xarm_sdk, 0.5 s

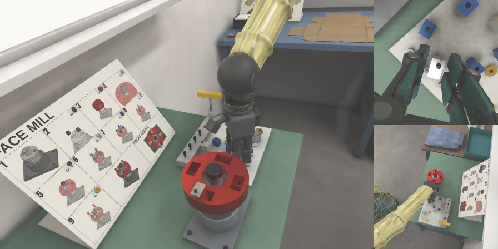R 715 -29 52, 0 0 -100, 40 -91 0, 29. Base. Camera 658 434 522, 30 -73 -61, -95 -28 -14
arm.set_servo_cartesian([714.6, -28.6, 52.4, 179.9, 0.2, 23.8])
arm.set_gripper_position(217)
base.move(0.0, 0.0, 0.0)

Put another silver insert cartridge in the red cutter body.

arm.set_servo_cartesian([715.3, -28.3, 50.5, 180.0, 0.1, 23.9])
arm.set_gripper_position(0)
